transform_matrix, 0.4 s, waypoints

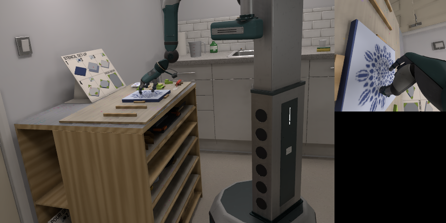R 457 367 893, 52 -9 -85, 20 98 3, 35, tips 13 12 124, 16 82 125, 7 43 74. Base. Camera -869 1216 1227, 77 -57 -28, -61 -79 -9
matrix: -0.830 0.203 0.520 0.457 0.186 0.979 -0.086 0.367 -0.526 0.025 -0.850 0.893; gripper: 0.035; thumb: 0.013 0.012 0.124; index: 0.016 0.082 0.125; middle: 0.007 0.043 0.074
base: 0.000 0.000 0.000

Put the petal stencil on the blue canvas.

matrix: -0.834 0.201 0.515 0.454 0.187 0.979 -0.078 0.371 -0.520 0.031 -0.854 0.890; gripper: 0.037; thumb: 0.020 0.010 0.124
